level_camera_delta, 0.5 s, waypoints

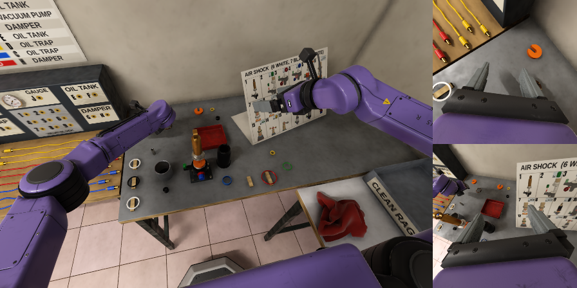R 157 362 440, -48 61 62, 79 0 61, 94. L -294 597 532, -54 76 36, 56 0 83, 66. Base. Camera 651, 0 80 60, 100 0 0

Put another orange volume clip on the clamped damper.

R500500501 L500501501 B588500501
